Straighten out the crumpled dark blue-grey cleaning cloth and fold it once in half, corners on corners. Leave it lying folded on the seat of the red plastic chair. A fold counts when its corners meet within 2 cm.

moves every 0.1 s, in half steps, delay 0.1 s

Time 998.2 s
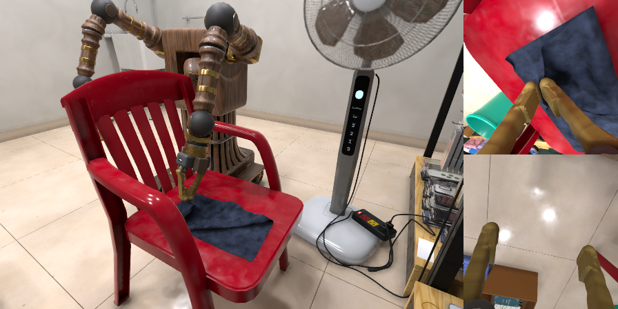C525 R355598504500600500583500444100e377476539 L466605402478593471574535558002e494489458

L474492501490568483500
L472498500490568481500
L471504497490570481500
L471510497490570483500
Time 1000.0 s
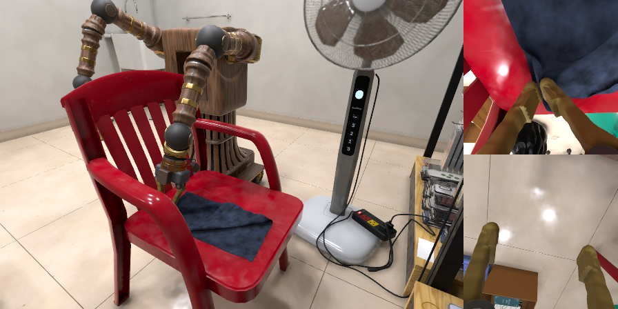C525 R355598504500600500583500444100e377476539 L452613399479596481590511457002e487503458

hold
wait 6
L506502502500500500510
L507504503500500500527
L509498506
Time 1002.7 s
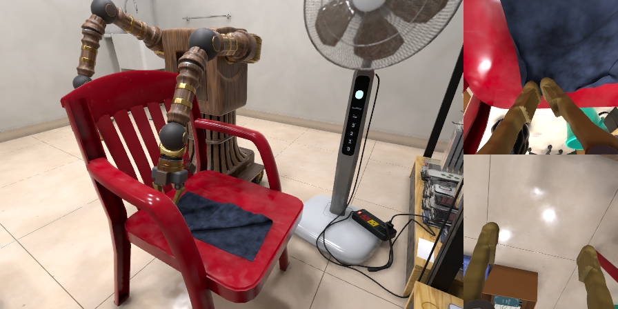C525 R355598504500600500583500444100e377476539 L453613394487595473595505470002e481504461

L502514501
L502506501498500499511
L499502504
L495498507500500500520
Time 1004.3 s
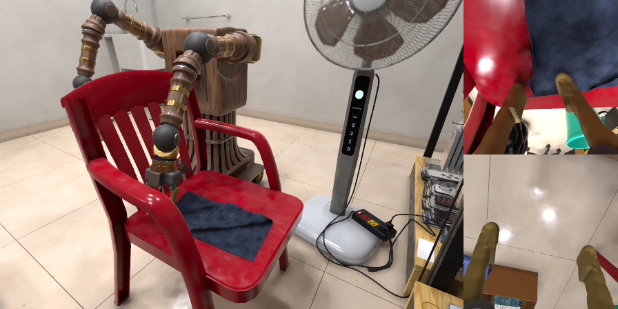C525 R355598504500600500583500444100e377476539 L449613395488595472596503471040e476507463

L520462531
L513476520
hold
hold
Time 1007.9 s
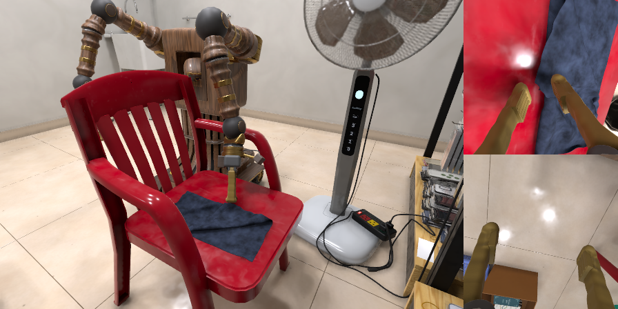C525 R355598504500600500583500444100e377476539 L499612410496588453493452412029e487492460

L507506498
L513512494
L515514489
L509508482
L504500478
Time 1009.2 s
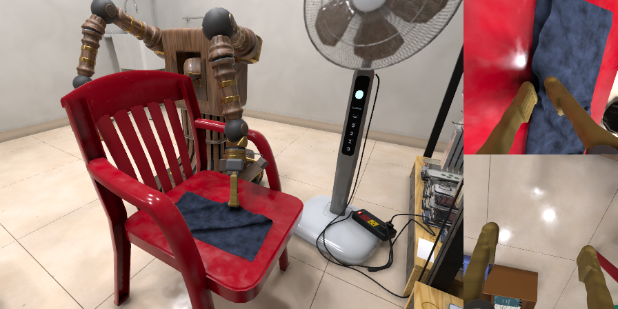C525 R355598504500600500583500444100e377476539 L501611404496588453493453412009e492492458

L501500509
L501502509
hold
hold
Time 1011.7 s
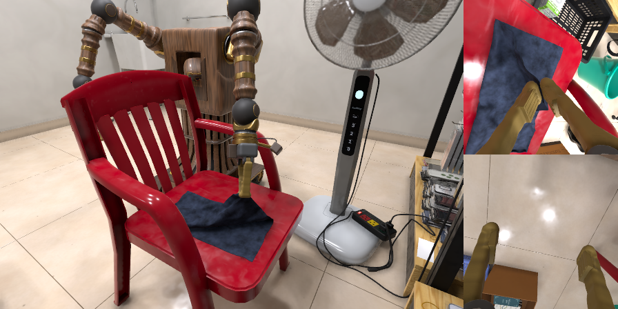C525 R355598504500600500583500444100e377476539 L507593386498587450520452415002e510481457

L512534438497470514500
L510540442497472514500
L510542448497476512500
L507544455498480510500
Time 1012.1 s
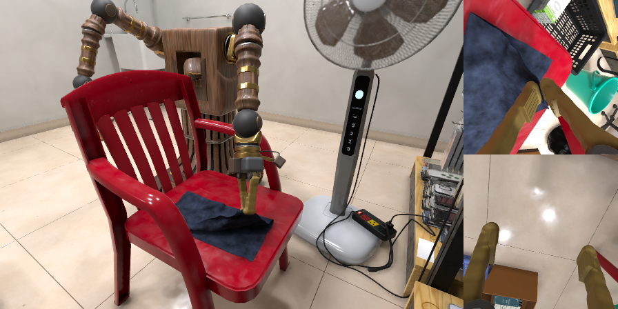C525 R355598504500600500583500444100e377476539 L509598375500586449537453420002e513492454

L506546462497484507500
L506546468498488506500
L504544474
L504540480
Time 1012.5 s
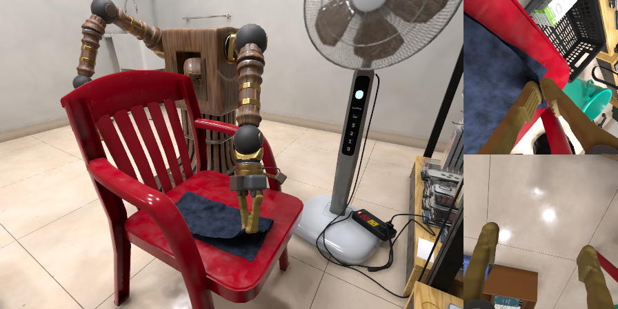C525 R355598504500600500583500444100e377476539 L510606368501586449547454425002e515504452

L503528488
hold
hold
hold
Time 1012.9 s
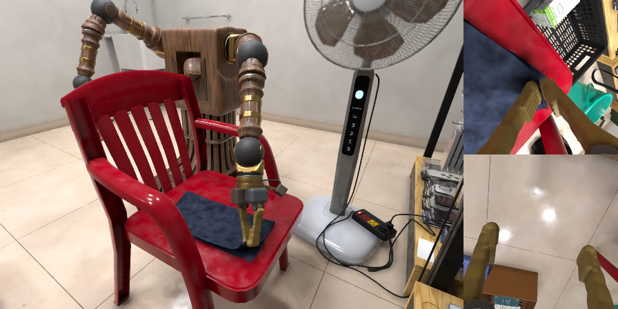C525 R355598504500600500583500444100e377476539 L510612365501586448549454425002e516513451

hold
hold
L504504501
L505510498500500500510
L509510495500500500508
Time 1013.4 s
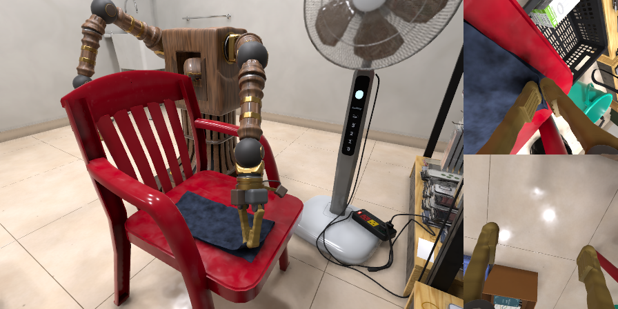C525 R355598504500600500583500444100e377476539 L510612365501586448549454426002e516514452

L509504495500500500514
L510496495
L509488495500500500512
L507476503
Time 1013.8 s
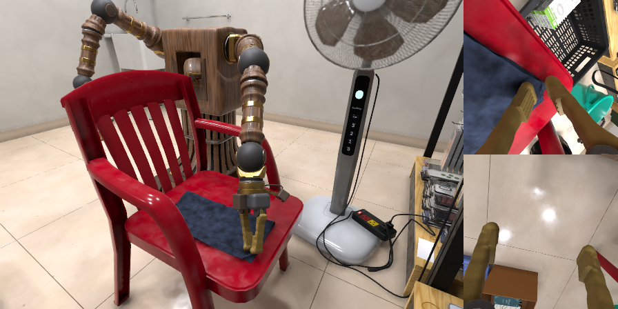C525 R355598504500600500583500444100e377476539 L512614363501586449549455425018e517518452

L506464511499498502500
L502460516500492511500
L500466517502484522500
L496478520505478532500
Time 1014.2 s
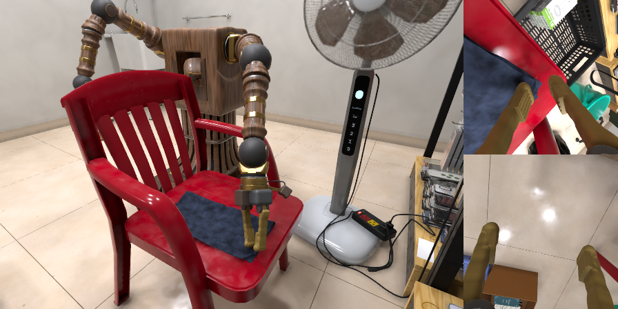C525 R355598504500600500583500444100e377476539 L513610363501586449550455426022e518514452

L495484519506474539500
L492488520505474541500
L493490519505472541503
L491492518507472542500
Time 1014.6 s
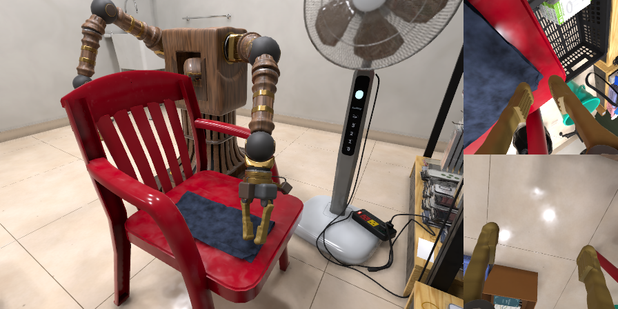C525 R355598504500600500583500444100e377476539 L512608365491587451567468432022e525510452

L493492517505474541500
L495494513505480530500
hold
hold
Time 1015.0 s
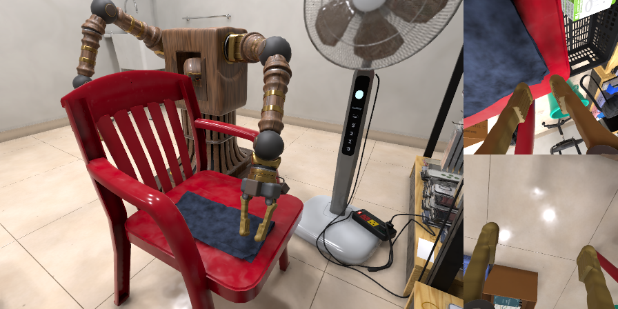C525 R355598504500600500583500444100e377476539 L511607367480585451580486442025e533511453

hold
L500494504499500502500
hold
hold
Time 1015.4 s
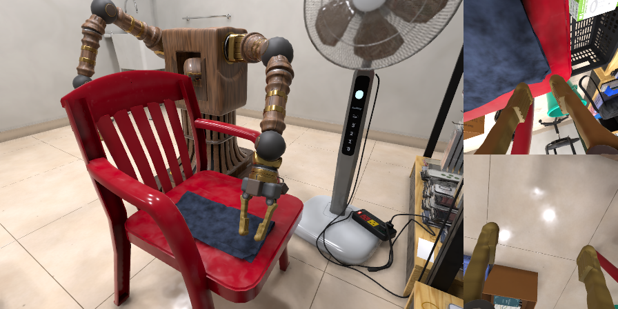C525 R355598504500600500583500444100e377476539 L510607367478585452582489444025e534511453

L488504493493498506490
L474510483489496511483
L463518475485494516500
L461518474485492516493
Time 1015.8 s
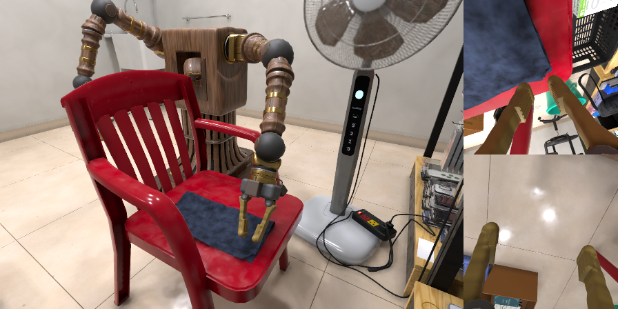C525 R355598504500600500583500444100e377476539 L509608366476583449583490445013e534513453

L468520479486492514500
L479520487
L489520496
L495518502497500503510
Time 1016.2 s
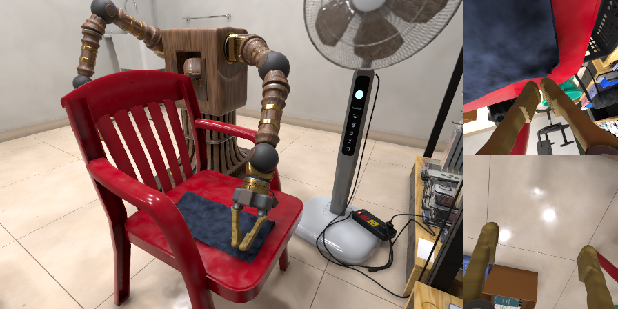C525 R355598504500600500583500444100e377476539 L503612362472577443585493449003e532522453

L503512503
L510506502499500502512
L513498501
L510496502500500500506
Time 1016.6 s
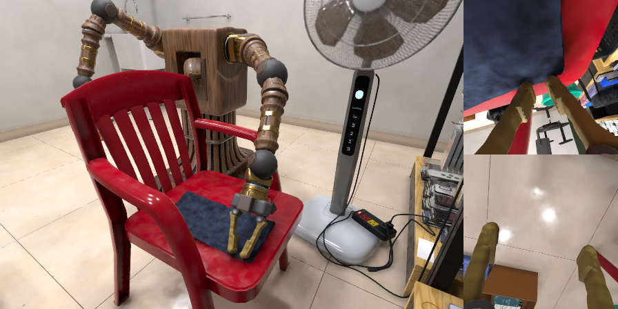C525 R355597504500600500583500444100e377476539 L503614361471576442586493449019e531526454

L510496502
L509496504500500500504
L509496504
L507498505
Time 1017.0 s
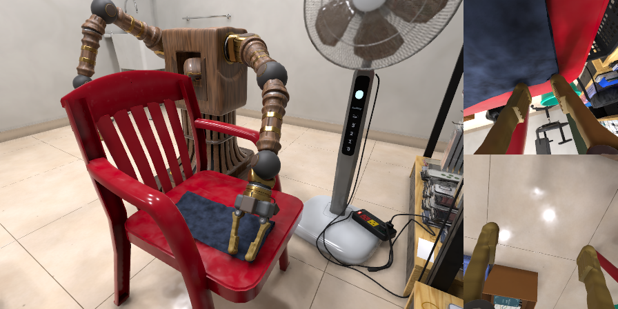C525 R355598504500600500583500444100e377476539 L504614360471576442586493449028e532528454

hold
L504502506
hold
hold
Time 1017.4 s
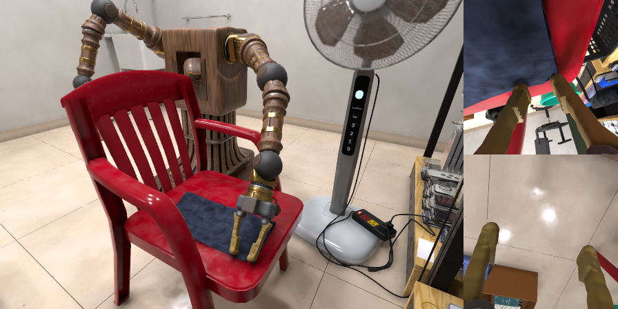C525 R355598505500600500583500444100e377476539 L505614359471576442586494449029e532529455

hold
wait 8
L502500507
L502490507
L503478510499500497500
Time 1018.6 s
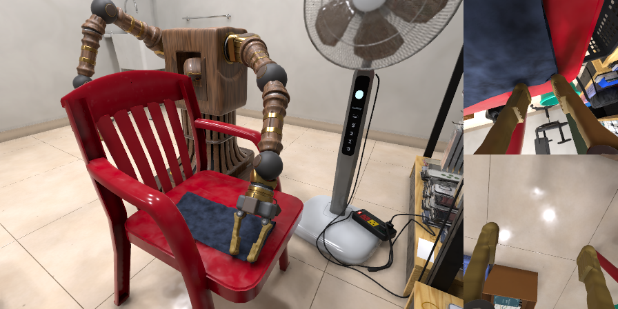C525 R355598505500600500583500444100e377476539 L505614359471576442586494449029e531529455

L507460516
L513446522
L513454522
hold
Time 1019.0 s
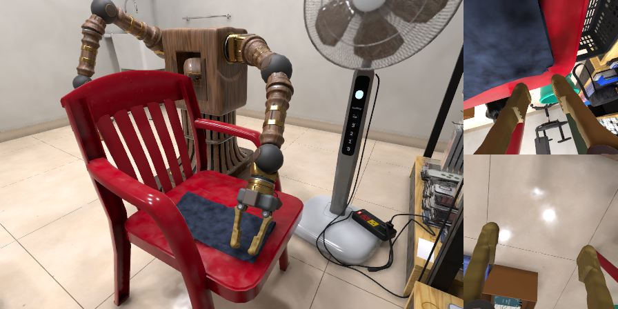C525 R355598504500600500583500444100e377476539 L506609361471576442586493449028e534522454

L505486510
hold
hold
hold
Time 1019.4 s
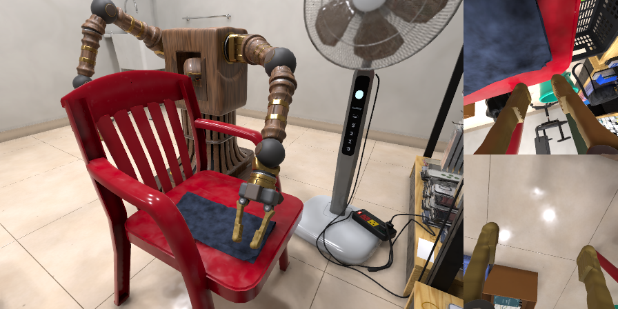C525 R355598504500600500583500444100e377476539 L507607362471576442586493449028e537518454

L499494513497526480503
L496492520495554459504
L493490528492576443500
L493490529490586438500
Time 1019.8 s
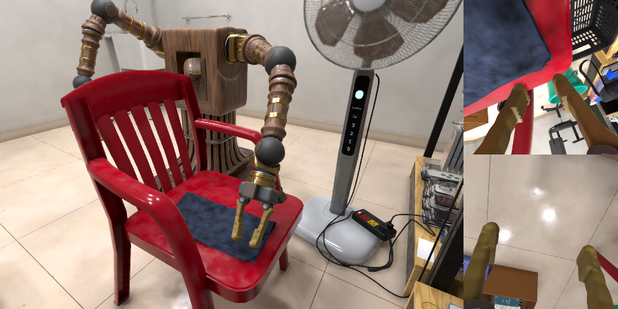C525 R355598504500600500583500444100e377476539 L506607363472579445575483436032e537517454

L495490530491588436500
L496490531491590434504
L495490530491590434500
L495490530490590434500
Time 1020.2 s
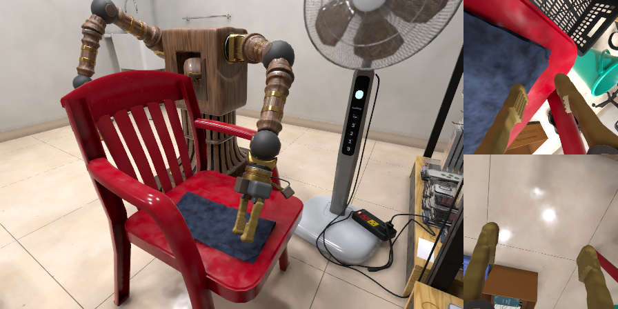C525 R355598504500600500583500444100e377476539 L505606367476585454527460412036e535513453

L495488530490590434500
L497488529490588434503
L495488528490588434500
L496490526491584436500
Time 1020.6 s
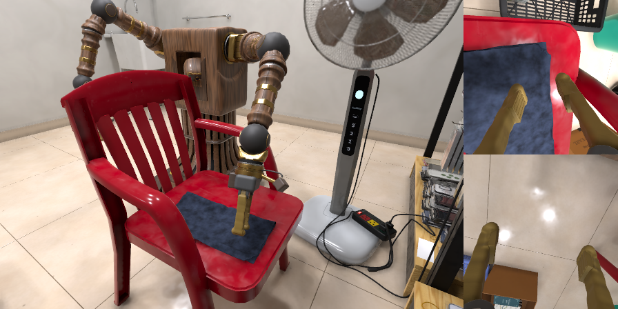C525 R355598504500600500583500444100e377476539 L504605371486590458468456416039e531508453

L498492521494562455500
L499492514498536473500
L501496509
hold
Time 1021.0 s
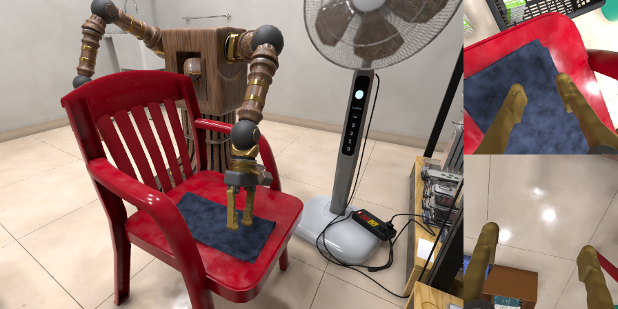C525 R355598504500600500583500444100e377476539 L504604374495591459434466433039e526503452

hold
hold
L475494520504466517500
L447492535511430532503
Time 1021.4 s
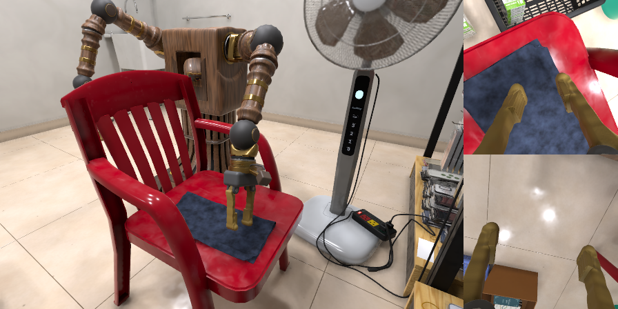C525 R355598504500600500583500444100e377476539 L504604374495591459433466434039e526503452

L426488546514404546500
L417488551517392550503
L416488551518388552500
L414490550520386553500
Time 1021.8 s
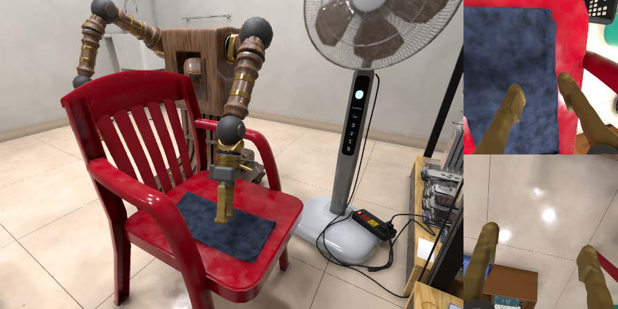C525 R355597504500600500583500444100e377476539 L493603380493593463482462409044e518498452

L413494545522386554500
L412498543524386553500
L409504539526386549500
L408506537528386548503
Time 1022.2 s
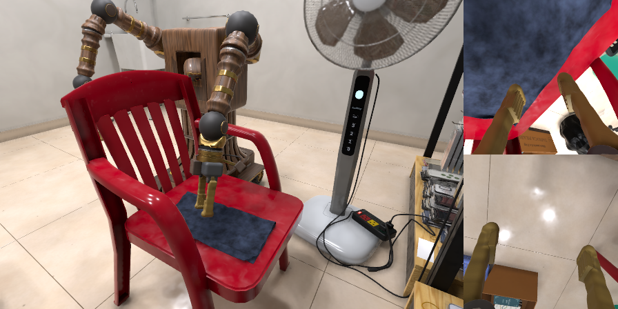C525 R355598504500600500583500444100e377476539 L479603386487594468548477415044e508494454

L407510534530386548500
L408512532530386548504
L407512530530388548500
L410512527529394546500
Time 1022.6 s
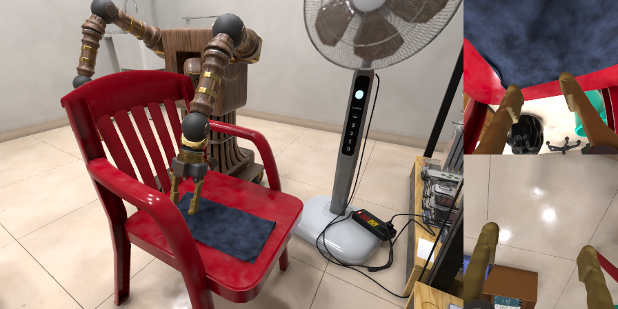C525 R355598504500600500583500444100e377476539 L465605391481594473591506459048e499496455

L435508522521422534500
L463504513512454520500
hold
hold
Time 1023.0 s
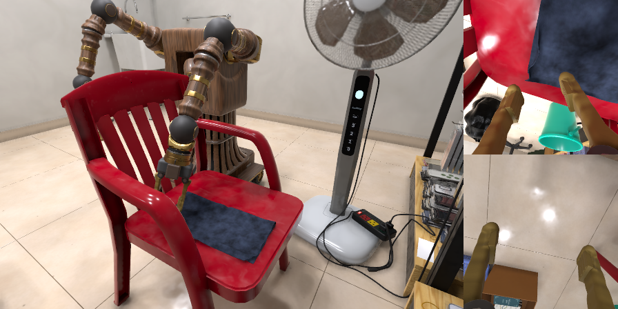C525 R355597504500600500583500444100e377476539 L454606394475594475597525500048e493498456

hold
L503496503499500502500
hold
hold
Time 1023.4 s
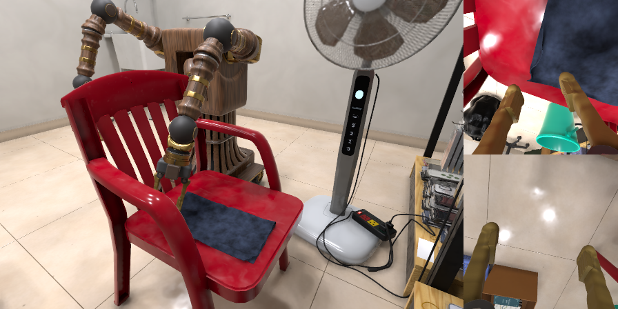C525 R355598504500600500583500444100e377476539 L454607394475593475596526501048e492498456

hold
L500508494491508490481
L500516485483514478462
L498524478476520469500
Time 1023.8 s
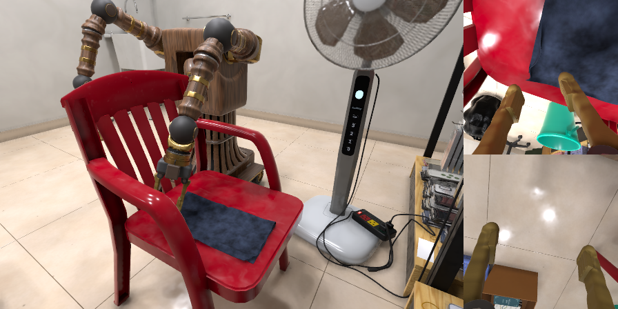C525 R355597504500600500583500444100e377476539 L454607393476593473597524499041e492498456

L495524474474522468474
L495524479476520473500
L498524484482516480500
L498524493
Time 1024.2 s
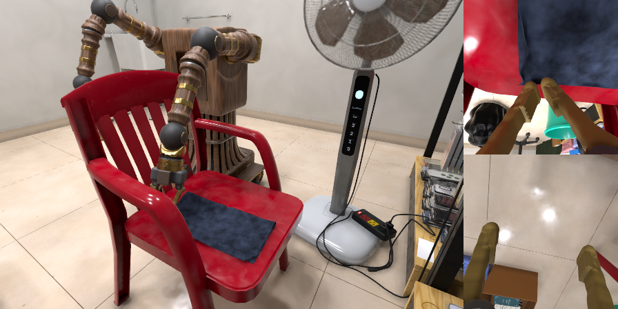C525 R355598504500600500583500444100e377476539 L453612389488592463599508486004e482504460

L501522498494504493509
L497514503
L494506504498500499510
L491500505
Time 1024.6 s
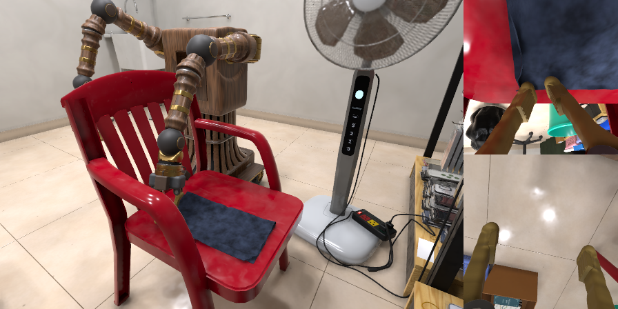C525 R355598504500600500583500444100e377476539 L453615389490591461598503483016e479509461

L493498506500500500504
L493498506
L496498505500500500503
L496496505
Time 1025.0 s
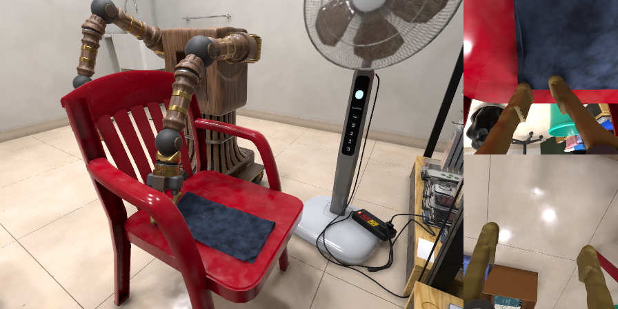C525 R355597504500600500583500444100e377476539 L451615389490591460598503483024e478510462

L498498506
L499500504
L500502504
hold
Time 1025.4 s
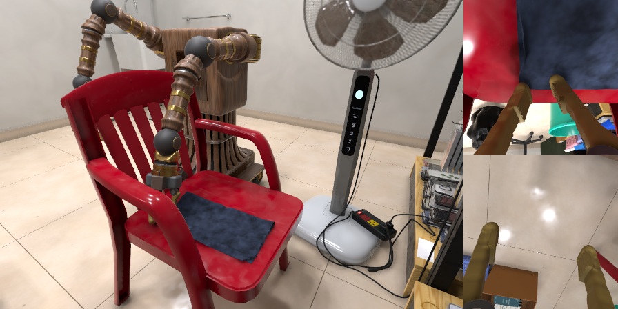C525 R355598504500600500583500444100e377476539 L450615389490591460598503483025e477510462

hold
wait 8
L503494503
L502486505
L505476509
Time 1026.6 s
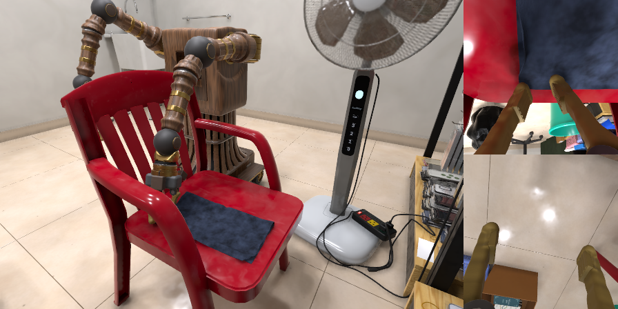C525 R355598504500600500583500444100e377476539 L450615389490591460598503483025e477510462

L509466514
L515460523
L519460529
L516470524
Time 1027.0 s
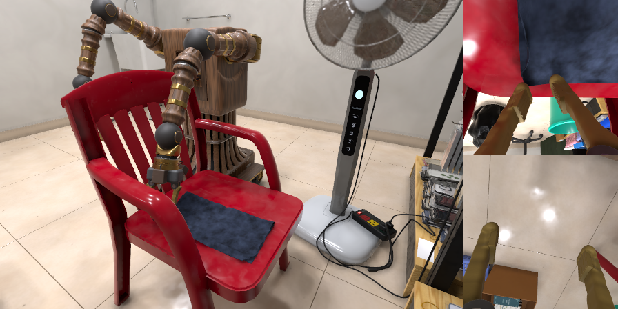C525 R355598504500600500583500444100e377476539 L452611391490591460598503483025e477505463

hold
L505492509
hold
hold
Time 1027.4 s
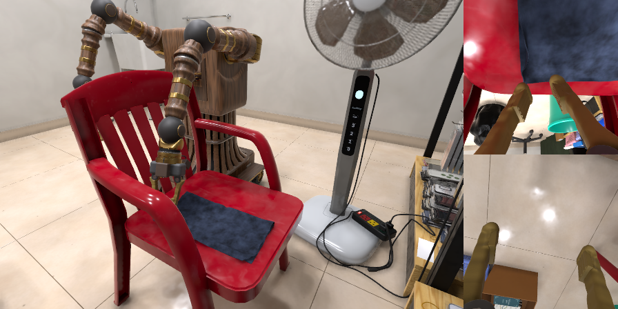C525 R355598504500600500583500444100e377476539 L453608393490591460598503483025e477499463

hold
L523466511506508496515
L545436522512514492530
L563410531515520489500
L571404539518522488520
